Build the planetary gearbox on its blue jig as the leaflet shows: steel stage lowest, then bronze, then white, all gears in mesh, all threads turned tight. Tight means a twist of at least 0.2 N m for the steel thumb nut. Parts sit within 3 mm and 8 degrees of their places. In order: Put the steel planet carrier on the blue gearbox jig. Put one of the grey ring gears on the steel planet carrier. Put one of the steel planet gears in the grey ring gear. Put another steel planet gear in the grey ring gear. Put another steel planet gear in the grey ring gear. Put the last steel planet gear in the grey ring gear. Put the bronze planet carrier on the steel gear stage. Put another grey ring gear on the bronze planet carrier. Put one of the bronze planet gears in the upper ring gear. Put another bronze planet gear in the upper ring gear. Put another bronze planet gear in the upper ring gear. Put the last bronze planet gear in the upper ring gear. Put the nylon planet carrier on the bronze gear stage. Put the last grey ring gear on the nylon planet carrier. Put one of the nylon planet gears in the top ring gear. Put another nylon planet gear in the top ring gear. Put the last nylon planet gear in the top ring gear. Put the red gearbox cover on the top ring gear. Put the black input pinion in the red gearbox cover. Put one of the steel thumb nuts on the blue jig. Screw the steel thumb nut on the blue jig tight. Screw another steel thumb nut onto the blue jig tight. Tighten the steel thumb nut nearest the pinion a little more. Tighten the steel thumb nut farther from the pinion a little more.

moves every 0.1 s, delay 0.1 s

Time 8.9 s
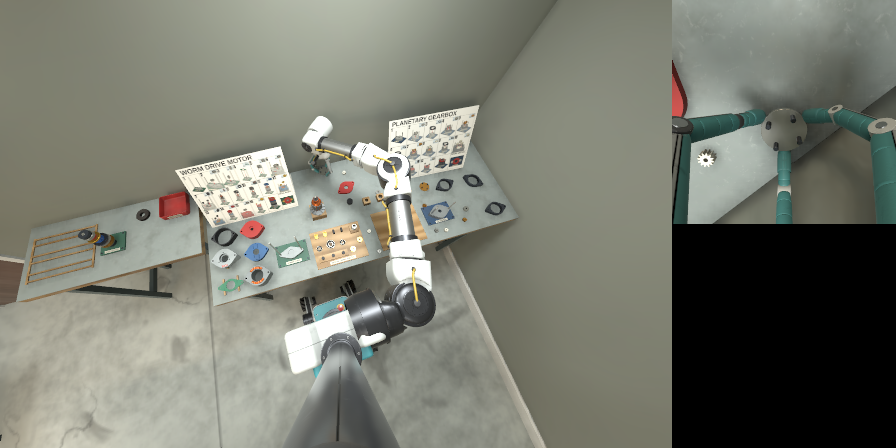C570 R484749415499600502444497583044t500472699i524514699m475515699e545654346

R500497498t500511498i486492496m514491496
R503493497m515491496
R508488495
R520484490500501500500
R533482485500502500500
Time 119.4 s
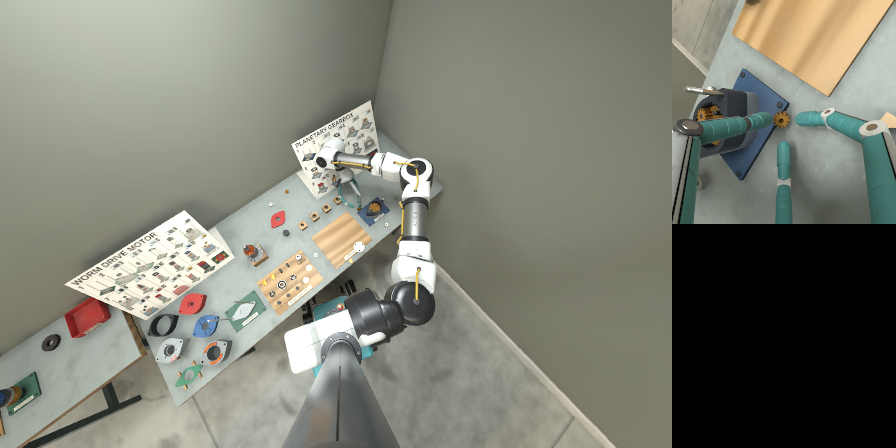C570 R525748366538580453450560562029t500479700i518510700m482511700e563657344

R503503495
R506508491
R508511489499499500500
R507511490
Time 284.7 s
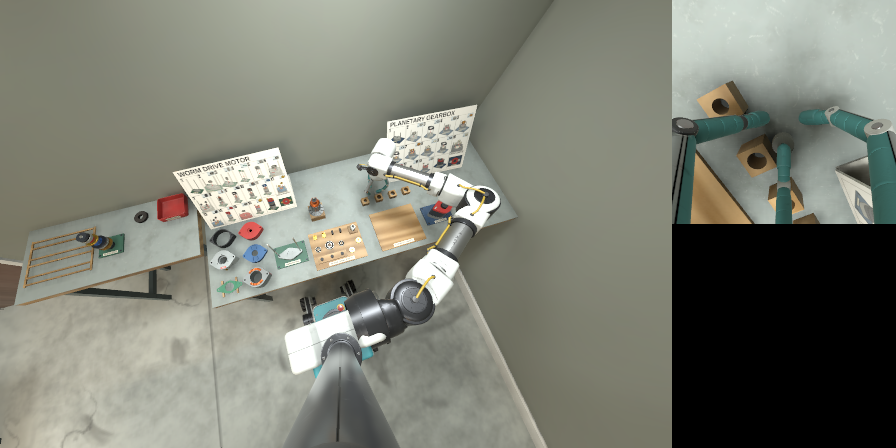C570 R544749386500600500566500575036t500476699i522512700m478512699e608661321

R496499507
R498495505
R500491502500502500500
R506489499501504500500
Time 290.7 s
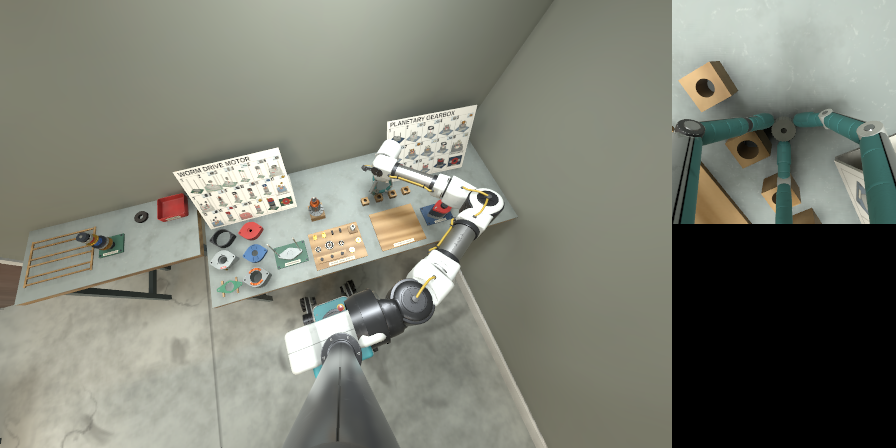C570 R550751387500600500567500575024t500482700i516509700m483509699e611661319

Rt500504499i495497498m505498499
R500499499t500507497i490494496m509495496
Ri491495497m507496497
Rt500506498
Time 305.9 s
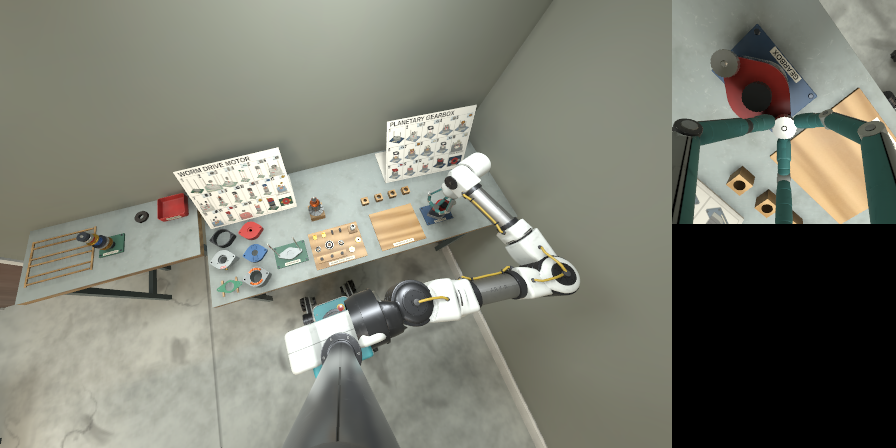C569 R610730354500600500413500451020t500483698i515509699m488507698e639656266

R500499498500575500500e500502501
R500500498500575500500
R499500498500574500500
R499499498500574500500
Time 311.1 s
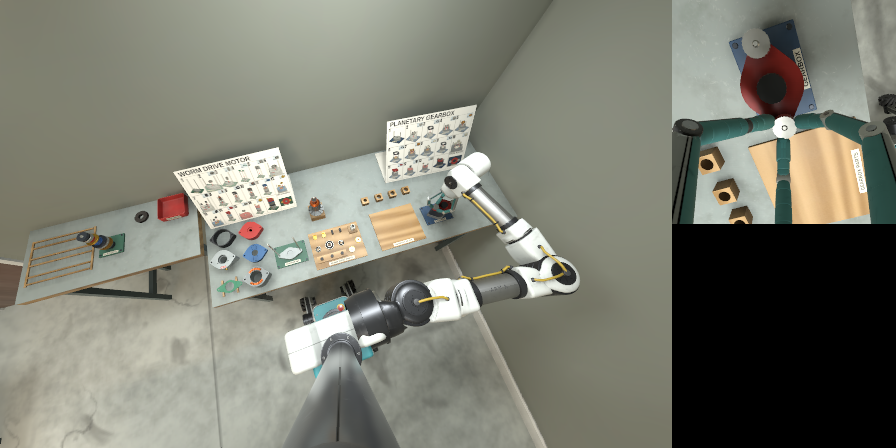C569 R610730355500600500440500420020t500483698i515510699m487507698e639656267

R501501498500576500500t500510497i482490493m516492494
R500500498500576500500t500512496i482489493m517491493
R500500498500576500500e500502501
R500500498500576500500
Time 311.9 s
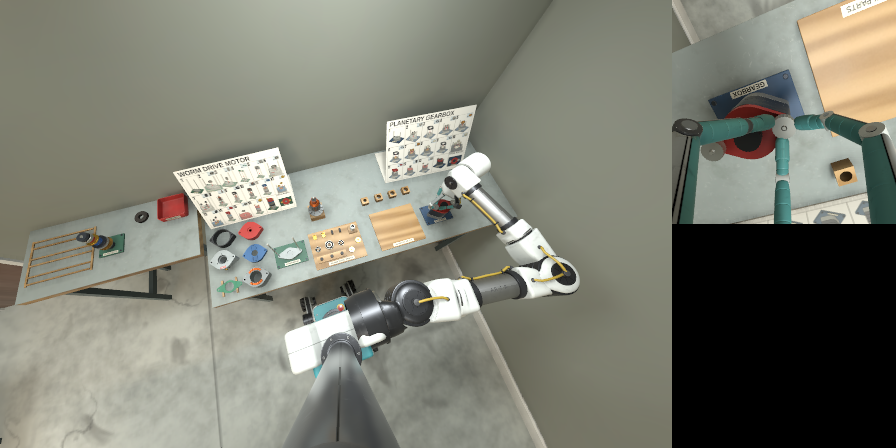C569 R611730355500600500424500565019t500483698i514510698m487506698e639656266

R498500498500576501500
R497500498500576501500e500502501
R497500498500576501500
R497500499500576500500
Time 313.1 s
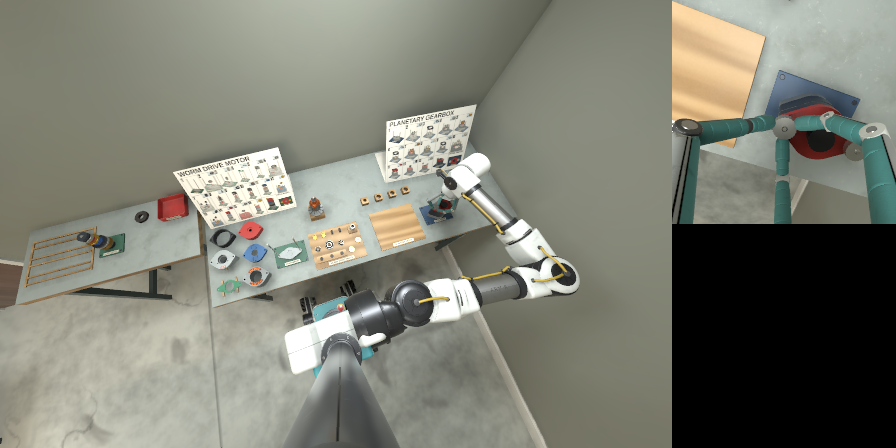C569 R610730354500600500600500510019t500483697i513511698m487506698e638656266

hold
hold
hold
hold
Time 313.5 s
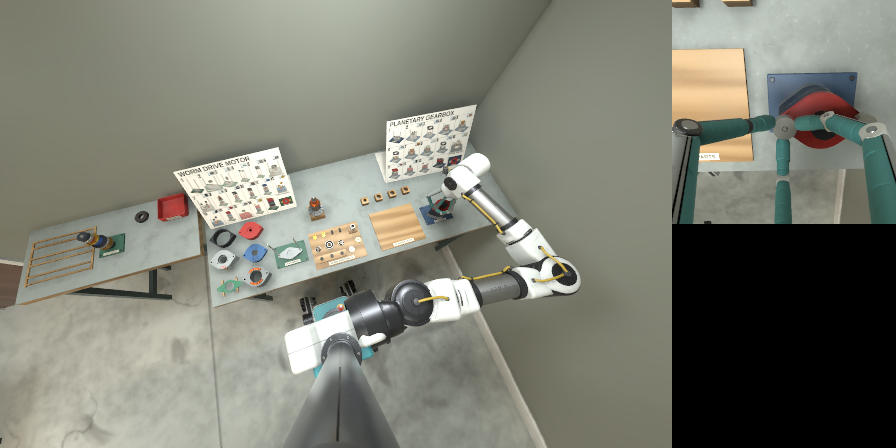C569 R611730354501600500597499474019t500484697i514511698m487506698e639656266

R499499502500480501500t500506499i491493497m510496497e500505502
R499498502500459501500t500501500i500500501m500500501
R499497502500441500500t500499500i501500500m500501500
R499497501500433500500t500500499i501499500
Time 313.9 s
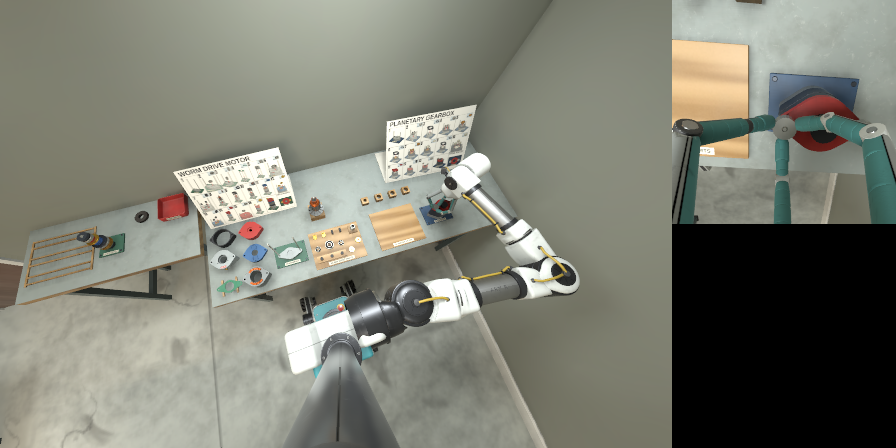C569 R611730354500600500599500490021t500483698i513512698m485506699e639657266

R499496500500430500500m503500499
R499496499500430500500t500501500e500501501
R499496499501430500500m505500499e500502499
R499497499501429500500m506499499e500502499
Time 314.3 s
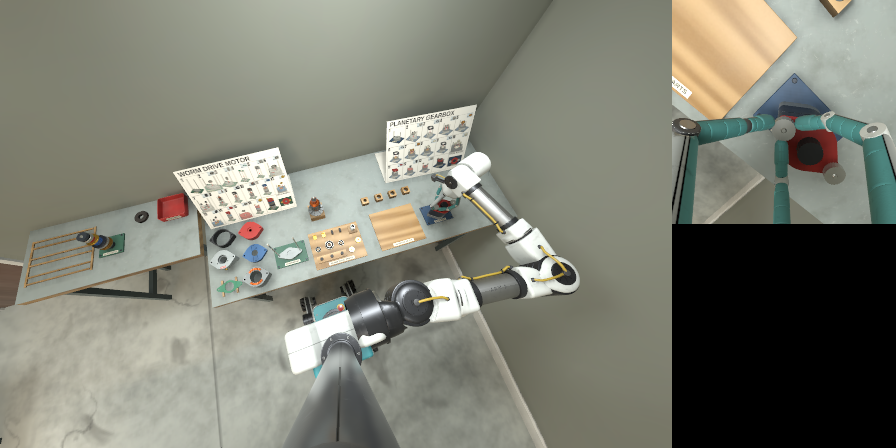C569 R611729354500600500581500559024t500482697i514512698m483507699e639656266

R499498499500429500500m506499498
R499498499500429500500t500502500m507499498
R499499499500429500500
R499499499500429500500m506499498e500501501
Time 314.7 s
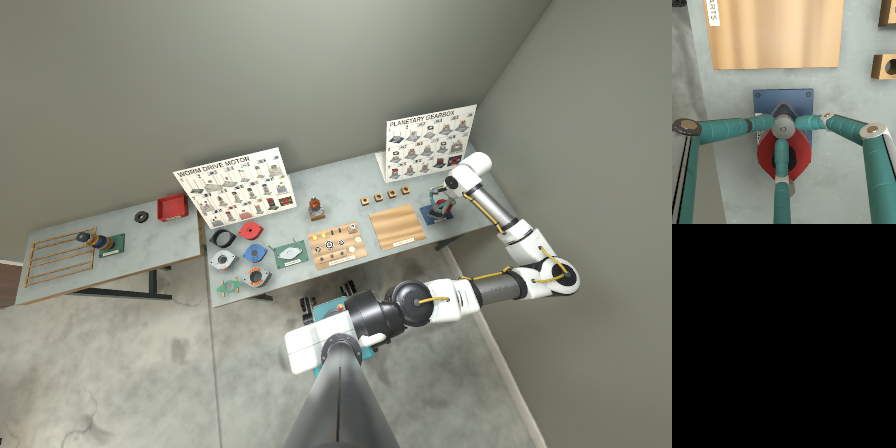C569 R610729354500600500517500599022t500482698i514512698m484507699e639656266

R499499499500430500500t500502499m506500498
R499499499500430500500
R498499499500430500500m506500499
R498499499500429500500e500502502
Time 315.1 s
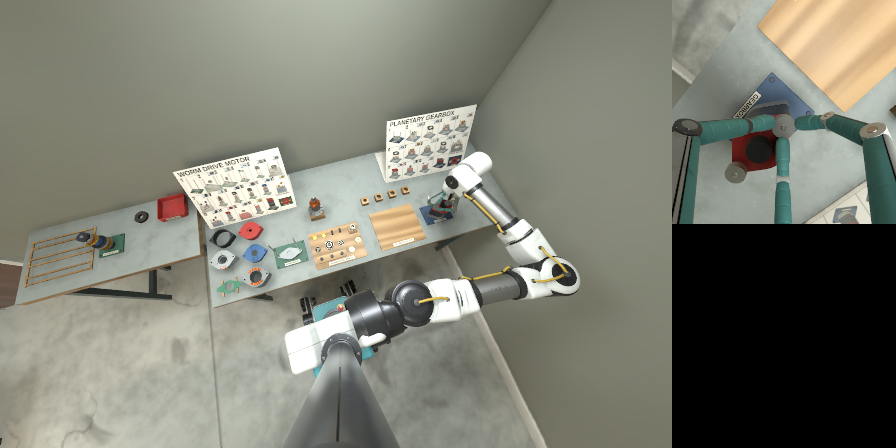C569 R610729354500600500444500583021t500483697i514512698m486507698e638656266

R498499499500429500500
R499499499500429500500
R499500498500429499500
R499501498500429499500
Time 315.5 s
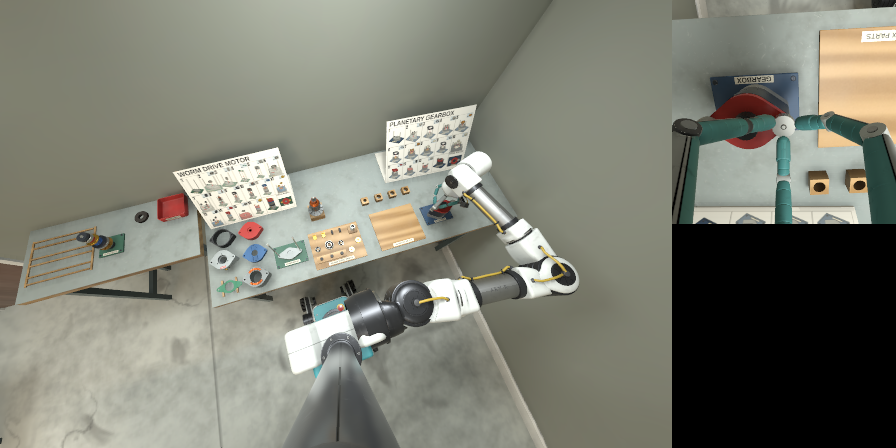C569 R610729354500600500404500529020t500483697i514512698m487507698e638656266

R499502498500429500500e500502501
R499502498500430500500t500497501i500496500m503500500
R500503498500430500500t500502500i494493498m507497498
R500503498500437500500m506497499
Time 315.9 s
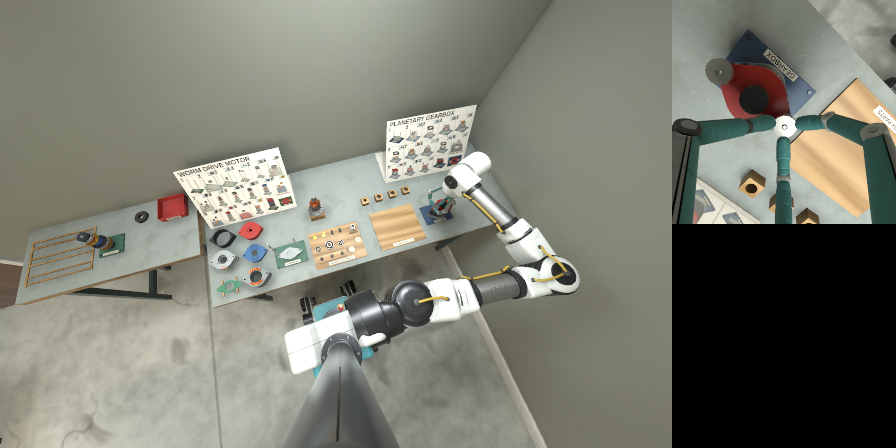C569 R610729355500600500411500454020t500483697i514512698m487507698e639656266

R501502498500473500500t500505500i493493498
R501502499500515500500t500505499i492492497m508498498e500502501
R501502499500548500500t500506498i491491496m510498497
R501502499500565500500t500507498i489491496m511497497
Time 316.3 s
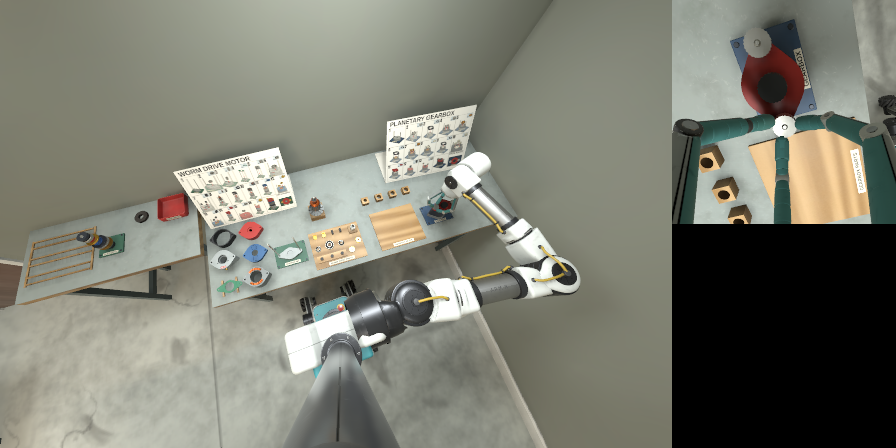C569 R610729355500600500445500416020t500482698i514511699m487505698e639656267

R501502499500571500500t500509497i487491495m512495496
R501502498500573500500t500510497i485490495m512494496e500502501
R501502498500574500500i484490494m514494495
R501502497500574500500t500512496i483489493m515493495
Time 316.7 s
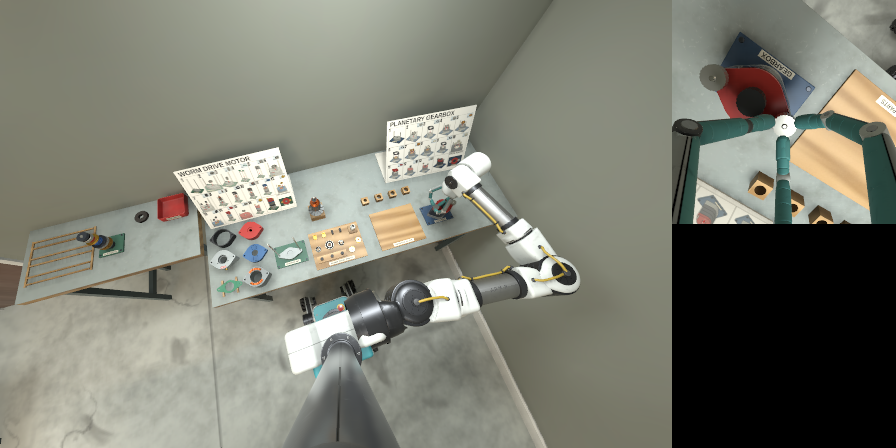C569 R611729355500600501404500472019t500483698i515511698m488505697e639656266

R500502497499574500500t500513496i482488493m516493494
R500502497499574500500e500500501
R499502497499574500500
R499503497500574500500t500508498i490491497m511498498
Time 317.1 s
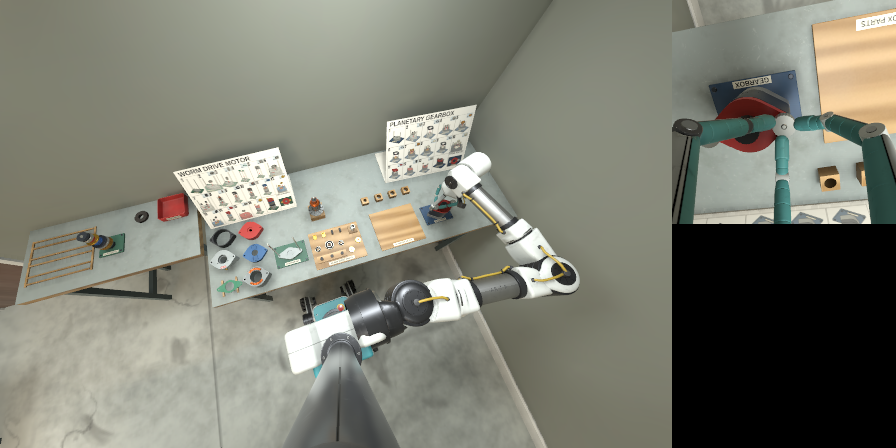C569 R611729355500600501413500549018t500483697i513511698m488504697e639656267

R498503497500574501500t500502500i497495499m505502500e500501500
R498503497500573501500
R497503498500573501500
R497502498500573500500t500505499i495494498m509498498e500501501
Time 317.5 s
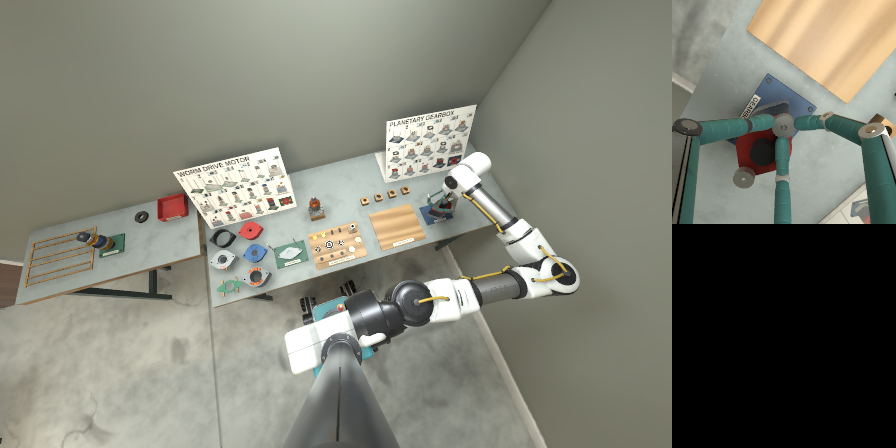C569 R611729355500600500474500596021t500482698i514511699m487506698e638656266

R498501499500574500500t500507498i493496498m510494497
R498500499500574500500t500508498i491497498m511491496
R498500499500574500500t500509497i489497497m512489495e500501501
R498500499501574500500t500510497i488496497m513488495
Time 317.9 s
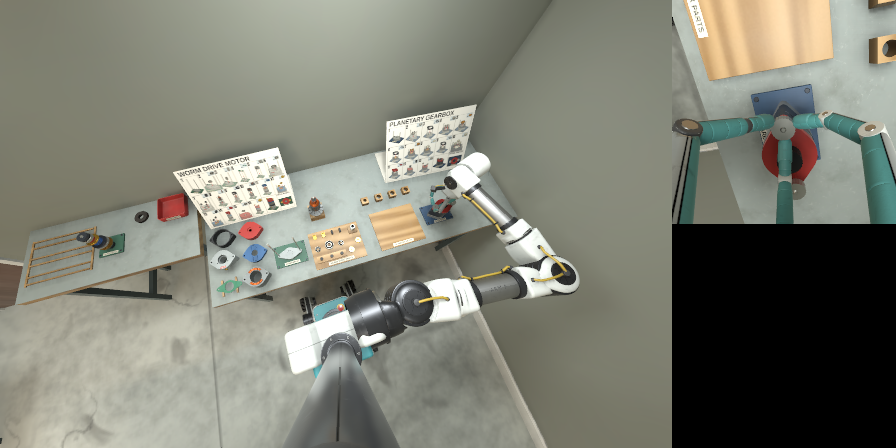C569 R610730354500600500550500587021t500482698i514509698m487509699e638656266

R498500499501574500500t500510497i487494496m515488494
R498500499501570501500t500511497i487493496m518487493e500501500
R498500499500552501500t500512496i486492495m520487492
Ri485491494m520486491
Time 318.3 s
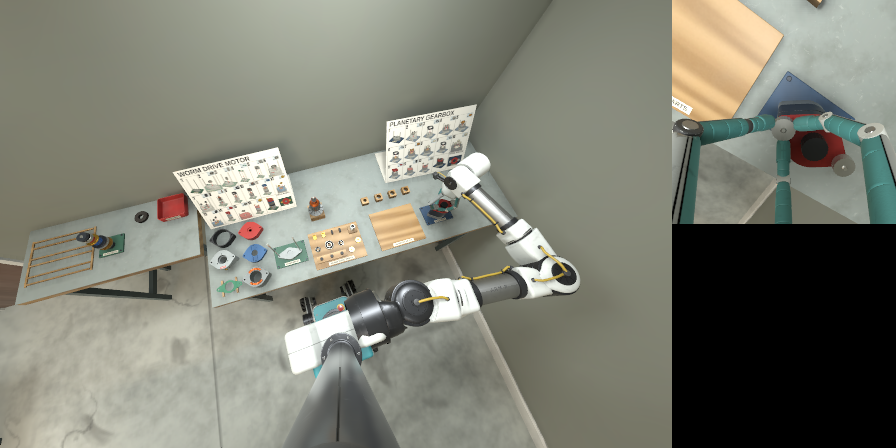C569 R610730354501600500596499526020t500483698i513510698m486508699e638656266

hold
Rt500512496i484491494m519486492
hold
hold
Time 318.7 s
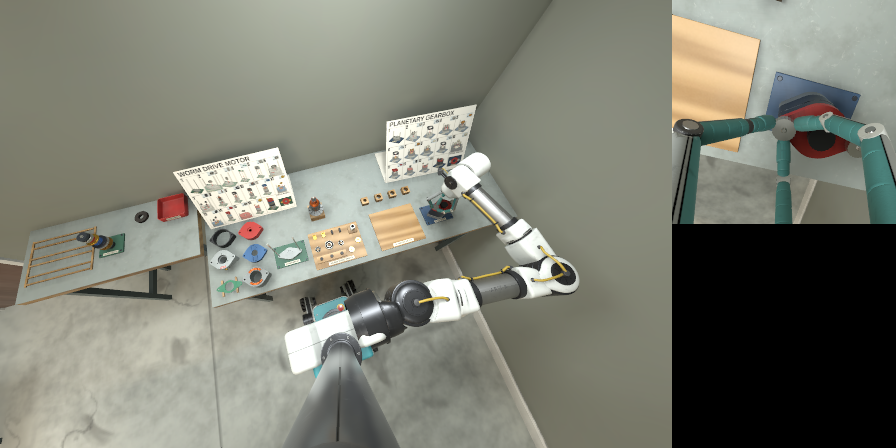C569 R610730354500600500600500501020t500484697i513511698m486508699e638656266

R498499500501479500500t500506498i492496497m510493496
R498498500501457500500t500499500i500499500m501500500
R499497499501438500500i501500500m500501500e500502500
R499497499500431500500
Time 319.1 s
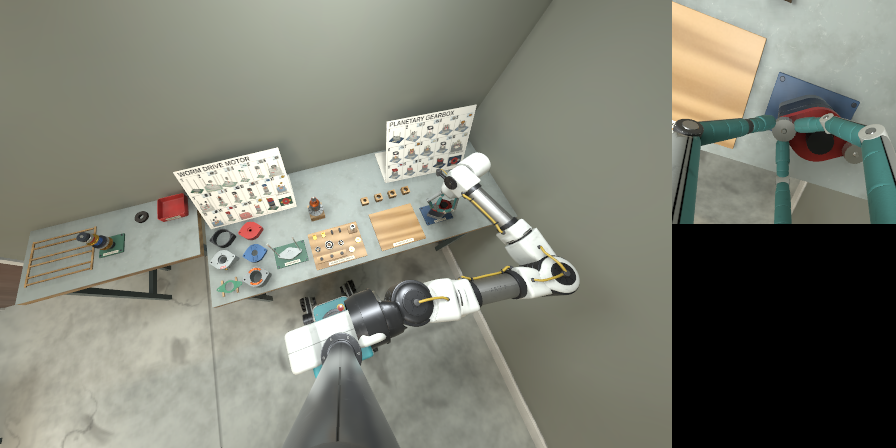C569 R610730354500600500598500518021t500483697i512512698m484507699e638656266

R499496499500428500500i501499500
R499496499500427500500
R499496499500427500500e500501501
R500497499500427500500m503499499e500501500
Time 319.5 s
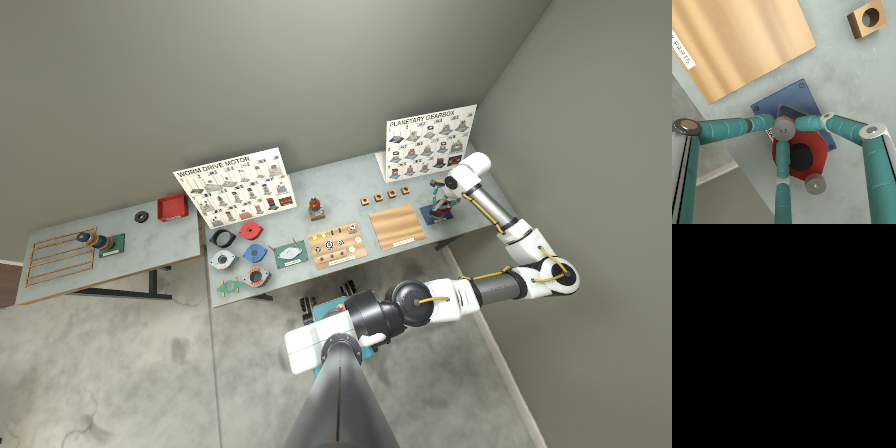C569 R610729354500600500558500581024t500482698i514512698m483509699e638656266

R500498499500427500500m504499499
R500499499500426500500
R499499499500426500500e500502502
R499499499500426500500
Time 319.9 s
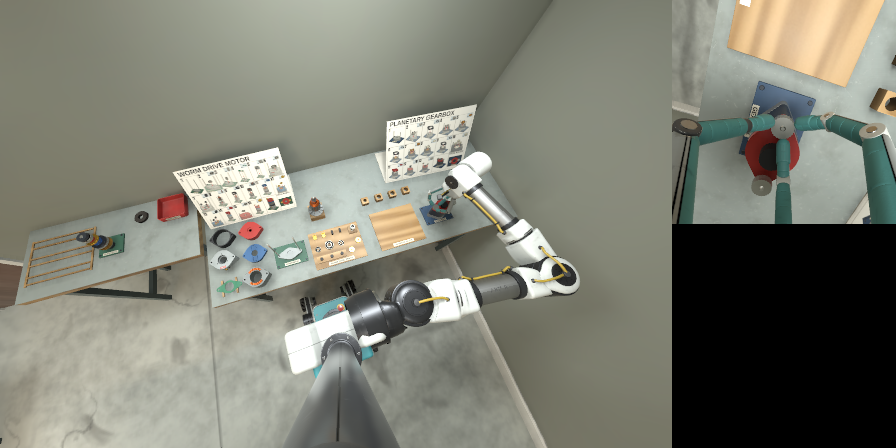C569 R610729354500600500483500598023t500482698i514512698m485508699e639656266

R499499499500427500500t500501500
R499499499500427499500
R499499499500427499500m502500500
R499499499500427500500e500500501
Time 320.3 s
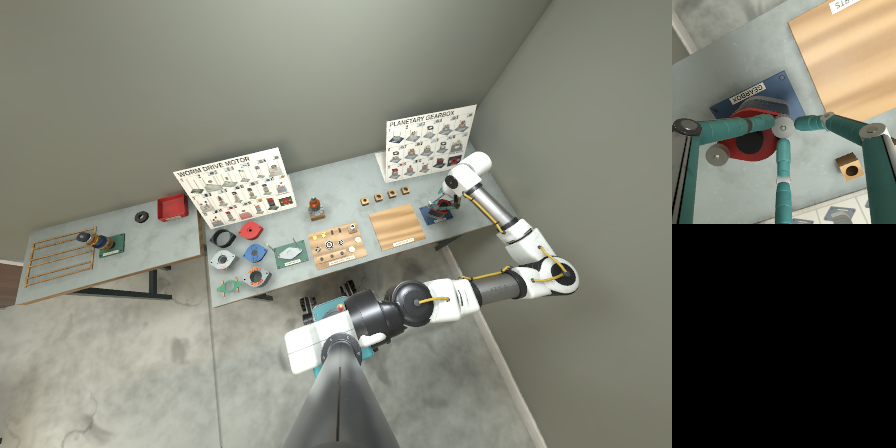C569 R610729354500600500417500556022t500482698i514512698m485508699e638656266

R499499499500427500500
R499499498500427500500i500499500
R499500498500426500500m501500500e501502498
R499500498500426500500i500498500
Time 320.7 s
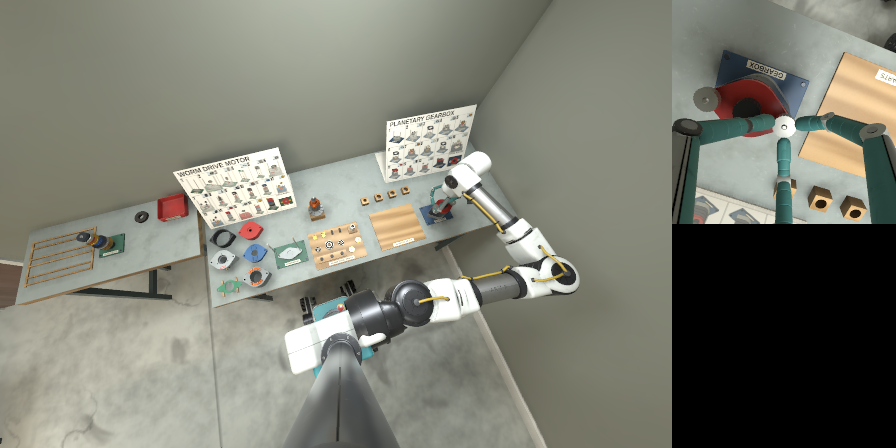C569 R610729354500600500402500480022t500482698i513512698m486508699e638656266

R499501499500426500500
R500501499500427500500t500499501i500496500m503499499
R500502499500427500500t500504499i493491497m510495496e500502501
R500502499500434500500t500509498i487489495m515492495
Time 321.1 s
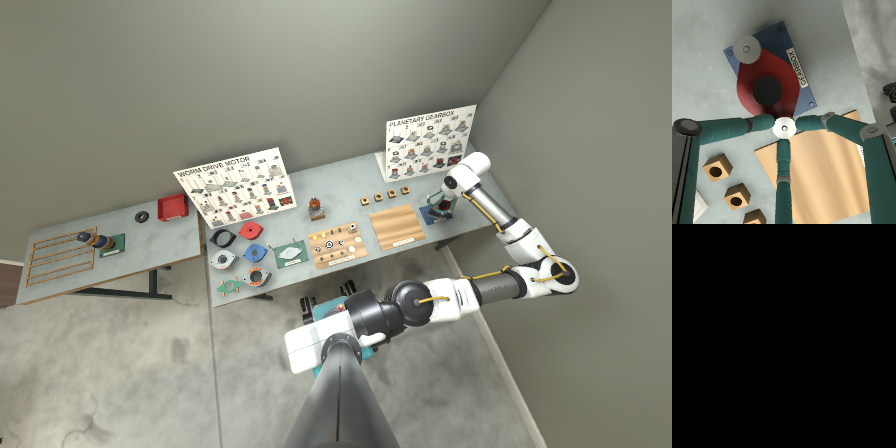C569 R610730354500600500438500421023t500482698i514512699m485508699e638656267

R500501499501471500500t500507498i490491496m512495496
R500500499501515500500t500507498i488490496m514494496
R500500499501550500500t500508497i486488494m516494494
R500500500500566500500t500510497i484487494m518492494e500500501
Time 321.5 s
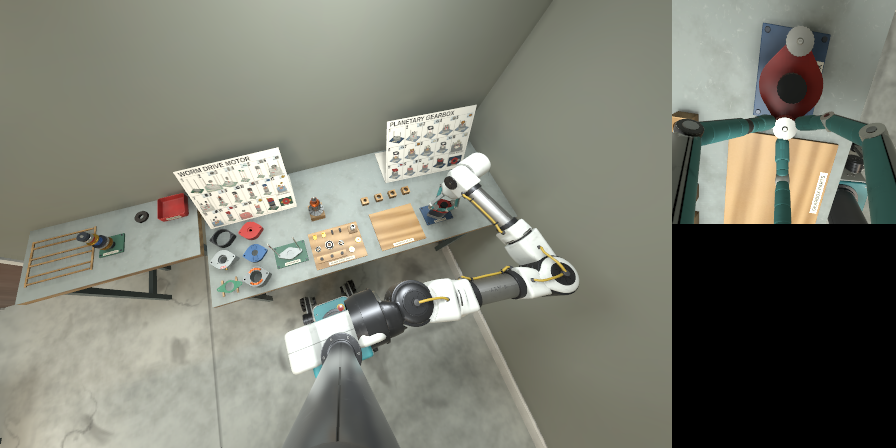C569 R610730354500600500487500401020t500483698i514511699m486506698e639656266

R500500500500572500500t500512496i481487492m519491493
R501500499500575500500
R501500499500576500500i480488492m518491493e500502501
R500500498500576500500
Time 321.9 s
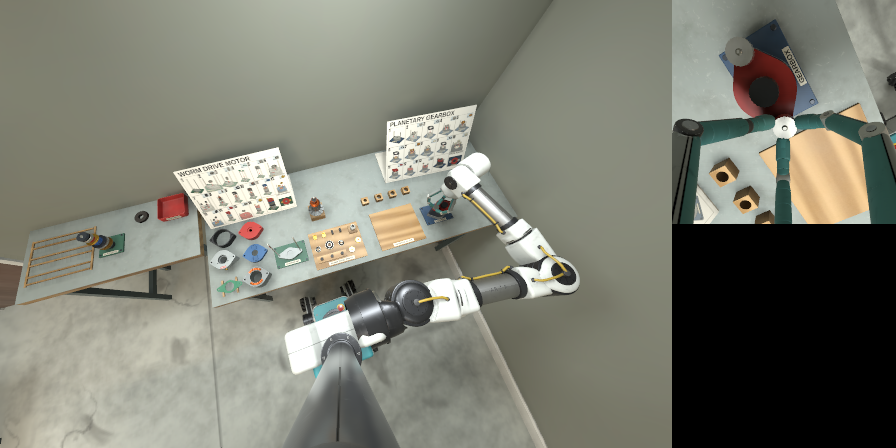C569 R610730354500600500425500434019t500483698i515510699m488506698e639656266

R500500498500576500500
R500500498500575500500
R499500498500575500500e500500501
R499500498500575500500
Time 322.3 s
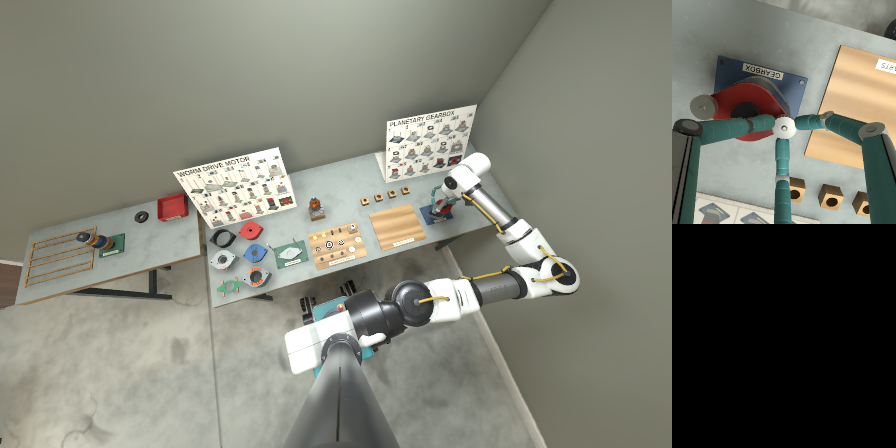C569 R611730355500600500400500510019t500483698i514511698m487505698e639656266

R499500498500576500500
R498500498500576500500e500501501
R498500498500576500500
R498500498500575501500
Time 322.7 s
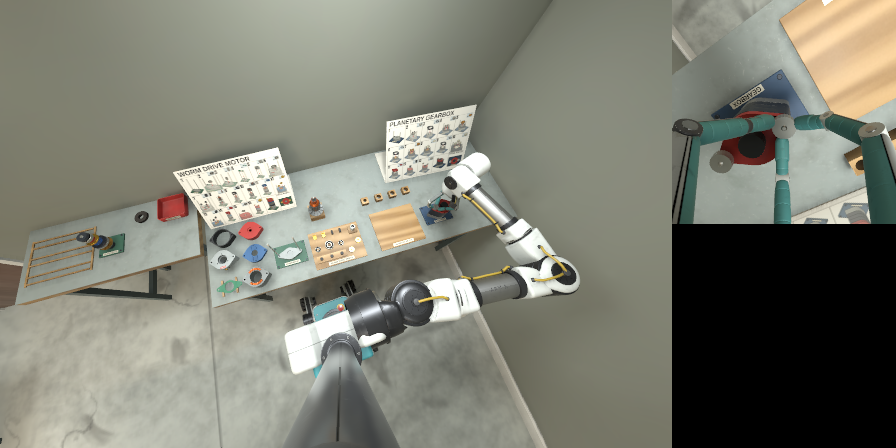C569 R611730355500600500438500579019t500483698i514510698m487505698e638656266

R497500498500575501500e500502501
R497500498500575501500i483488493m519494493
R497500499500576500500
R497500499500576500500e500501501
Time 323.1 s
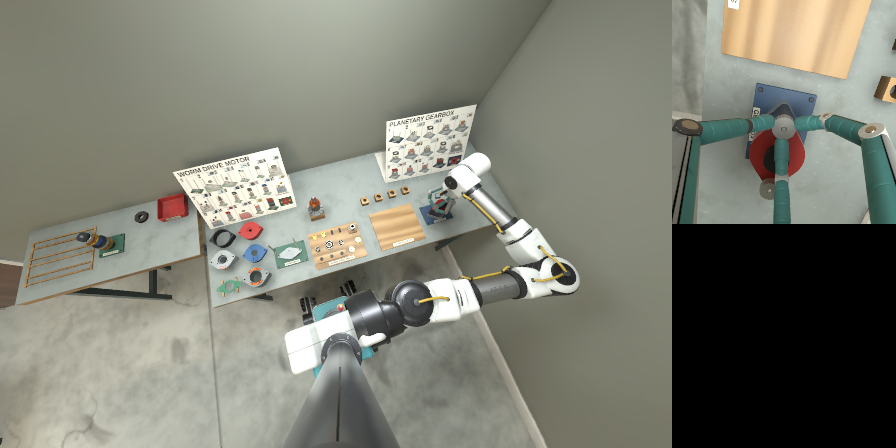C569 R611730354500600500514500599019t500483698i513511698m486505698e638656266

R497500499501575500500
R497500500501575500500
R497500500501575500500e500502501
R497500501500576500500
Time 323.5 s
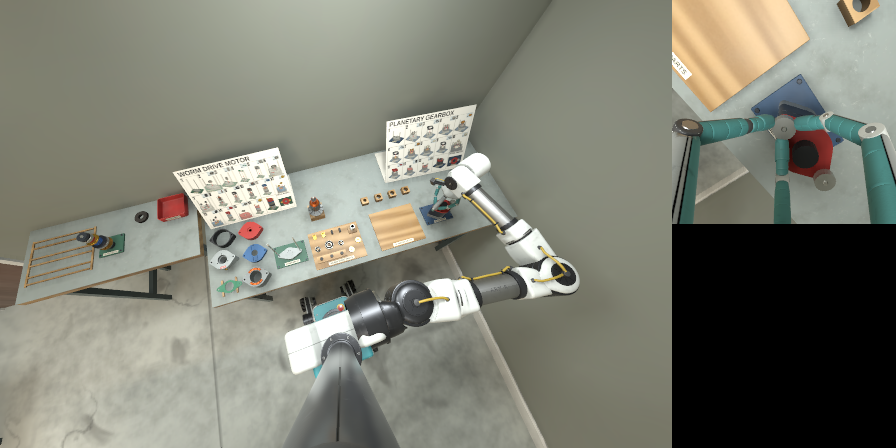C569 R611730354500600500581500558020t500483698i513511698m486505698e638656266

R497500501501576501500
R498500501501572500500i483487493m521493492
R498500501501553500500
R498500501500531500500
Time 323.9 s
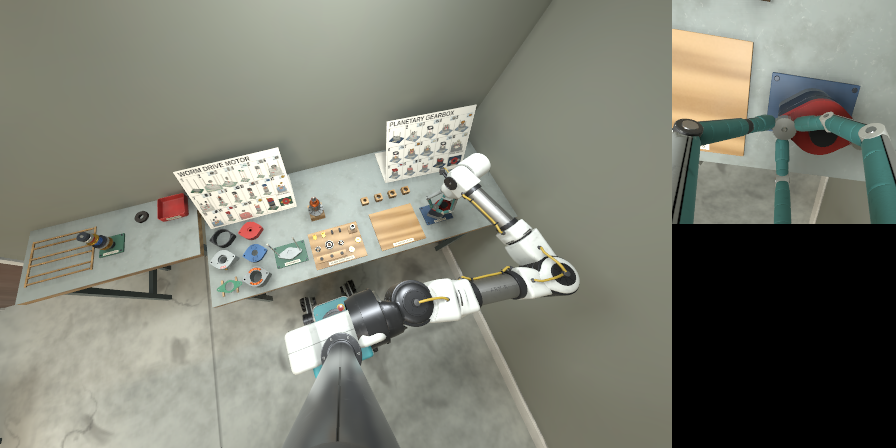C569 R610730354500600500598500481020t500483697i513511698m486506698e638656266

hold
hold
hold
hold
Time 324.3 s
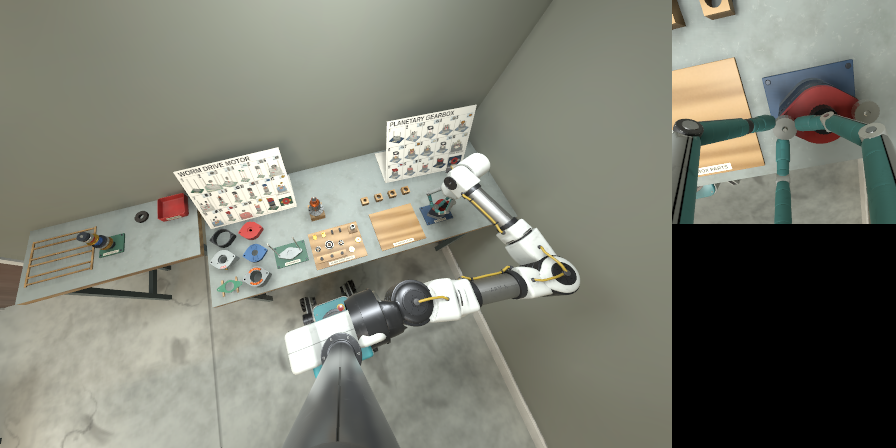C569 R610730354500600500590499457019t500484697i513511698m487506698e639656267

R499499501501479500500t500506499i491493497m510496497e500504501
R499498501501456500500t500501500i500500501m500500501
R499497501501437500500t500499500i501500500m500501500
R499497500500430500500
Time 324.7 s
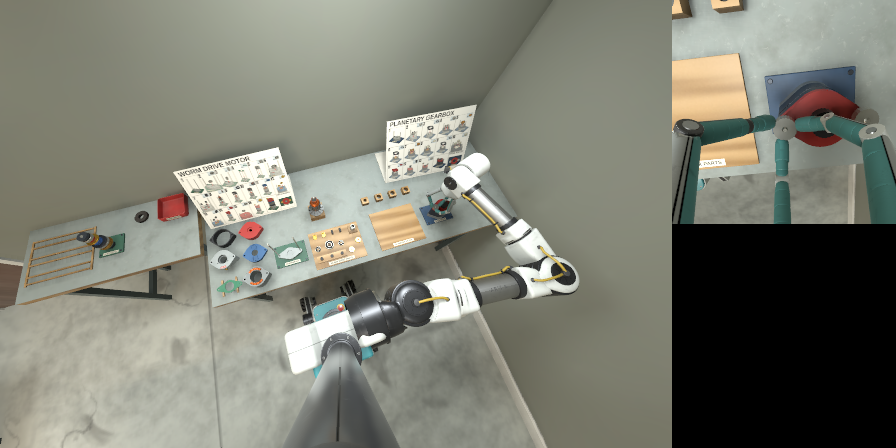C569 R611730354500600500596500472021t500483698i513513699m485506699e639657266

R499496500500427500500e500501501
R499496499500427500500m503500499e500502500
R499496499500426500500m504500499e500502500
R500497499500426500500e500501500
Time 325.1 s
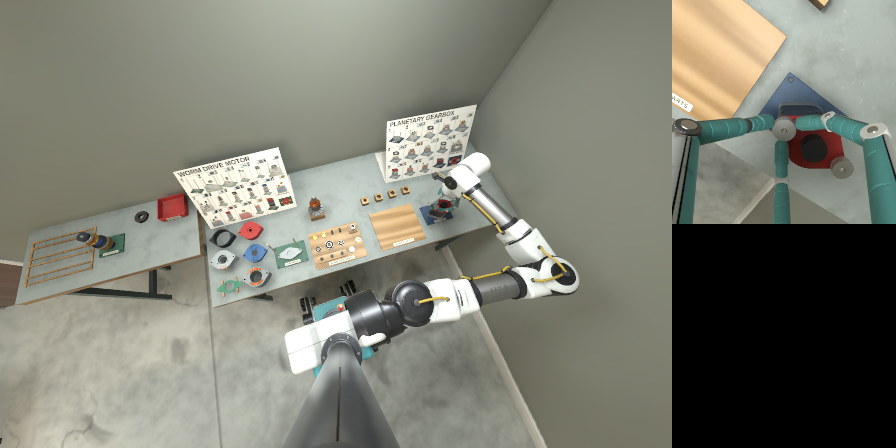C569 R610729354500600500588500548024t500482698i514512699m482507699e639657266

R499498499500426500500m505499499
R499499499500426500500m506499499
R499499499500426500500t500501500
R499499499500426500500m506500499e500501501
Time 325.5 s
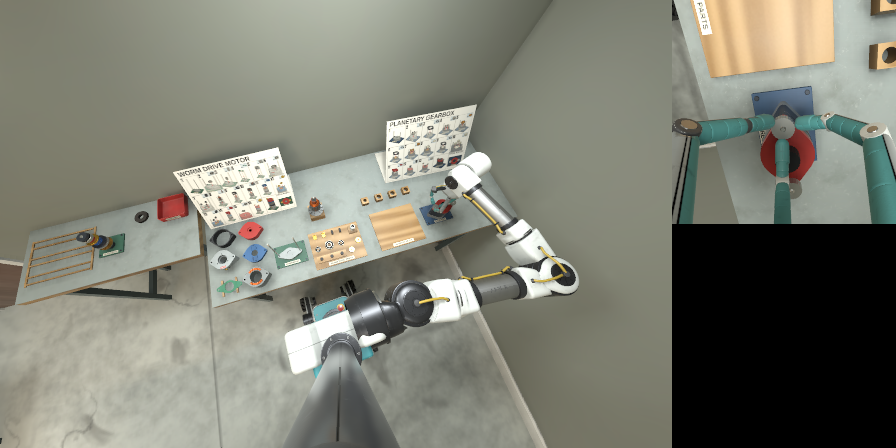C569 R610729354500600500527500596023t500482698i514512698m484507699e639657266

R499499500500426500500
R498499500500426500500m506500498
R498499499500426500500
R498499499500426500500e500502502
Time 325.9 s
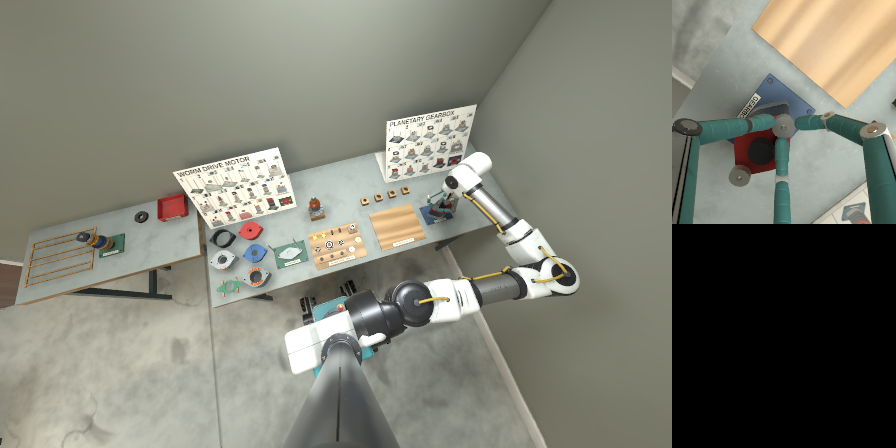C569 R611729354500600500458500591022t500482698i514512698m485506699e638656266

R498499498500426500500t500502499m505501499
R498499498500426500500m505502499
R499499498500426499500
R499499498500426499500
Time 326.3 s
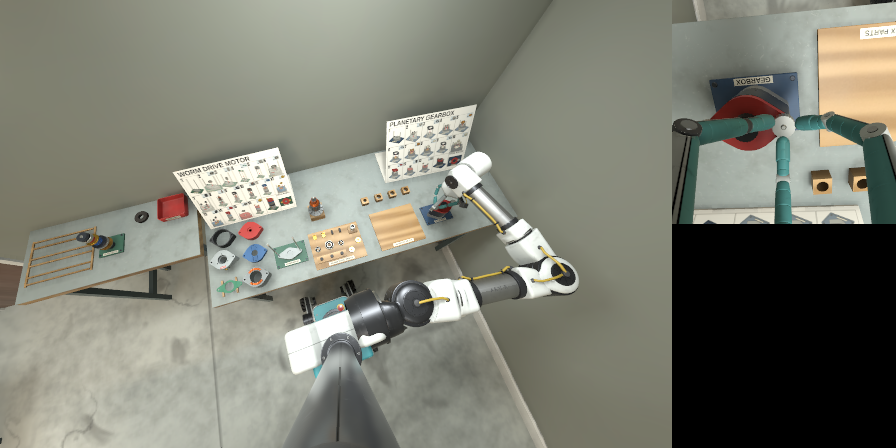C569 R610729354500600500403500523021t500483697i514512698m487506698e638657266

R499500498500426500500m503501500e500501501
R499500498500426500500
R499501499500426500500m502501500
R500502499500426500500t500497502i500496500m502501501
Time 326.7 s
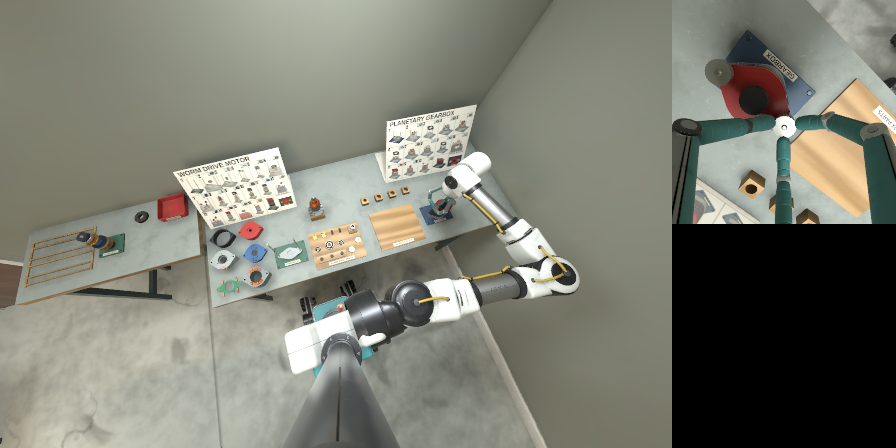C569 R610729354500600500416500445021t500483697i514512698m487507698e638656266

R500503499500426500500t500502501i494492498m507497499e500501501
R500503499500433500500t500503500m507497498
R500501499501471500500t500506498i492491497m509495497
R501501500501514500500t500506498i491491496m510495496
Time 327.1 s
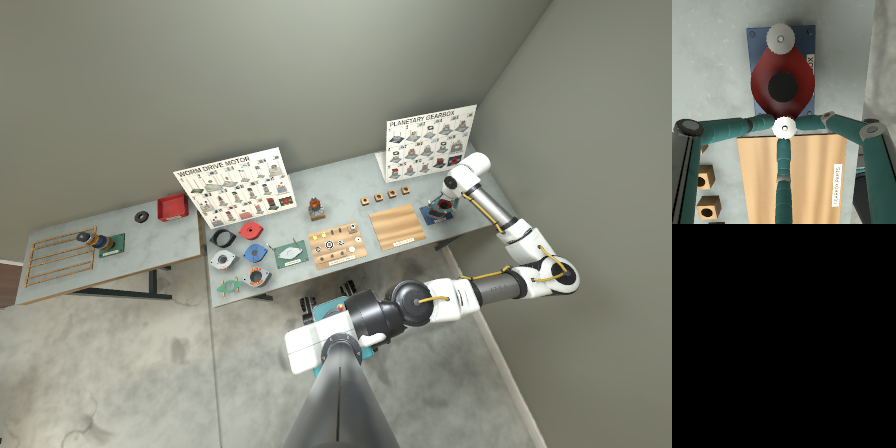C569 R610730354500600500472500404021t500482699i514512699m487507699e639656266

R501500500501549500500t500507498i489490496m512494496e500502500
R501500500500566500500t500508498i488490496m513493496
R501500500500572500500t500509497i486490495m513491495
R501500500500574500500t500510497i485489494m514491494
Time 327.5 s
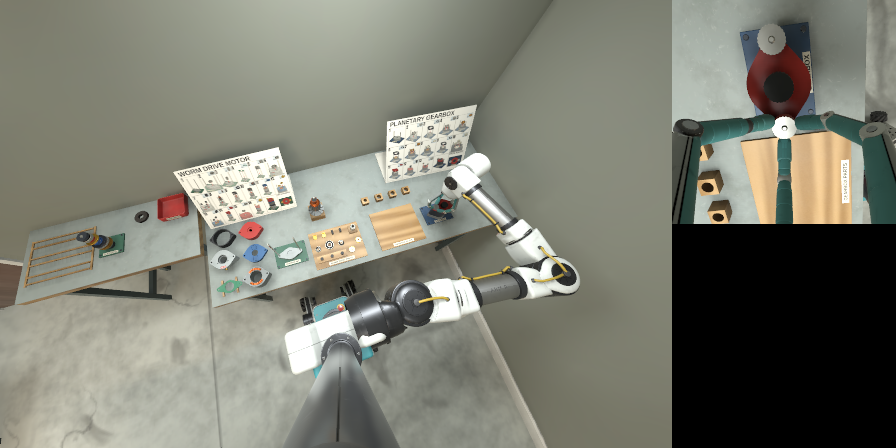C569 R610730354500600500455500411020t500483698i514511698m488508698e639656266

R501500499500575500500t500511497i483488494m516490494e500501501
R501500499500575500500t500512496i482488493m517490493
R500500498500576500500
R500500498500575500500
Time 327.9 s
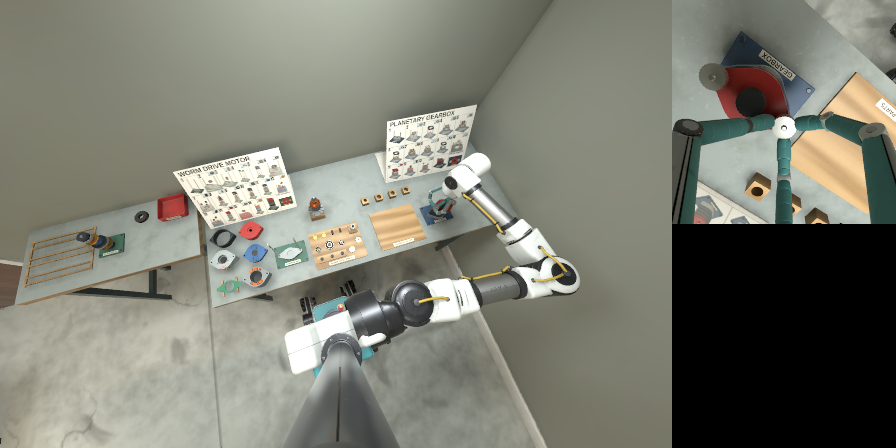C569 R611730355500600500405500470019t500483698i513511698m488507698e639656266

R500500498500575500500e500502501
R500500498500575500500
R499500498500575500500
R499500497500575500500
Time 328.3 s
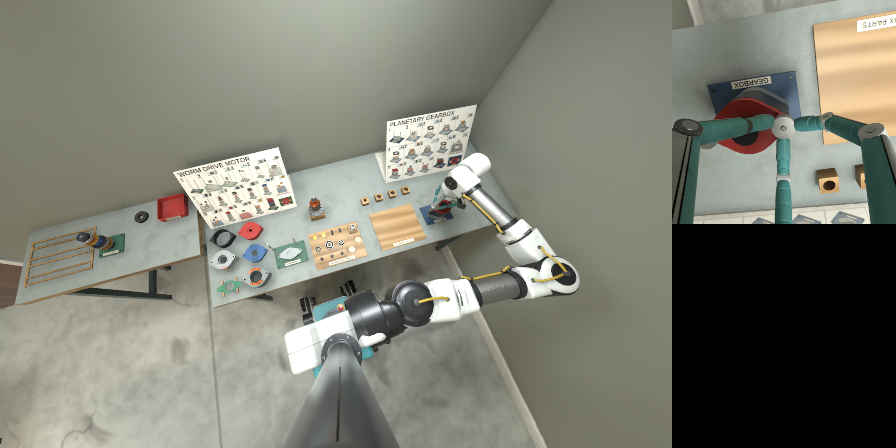C569 R611730355500600501412500548019t500482698i513511698m488506698e639656266

R499500497500575500500e500501501
R498500498500575500500t500514496i485488494m518490493
R498500498500575501500
R498500498500575501500
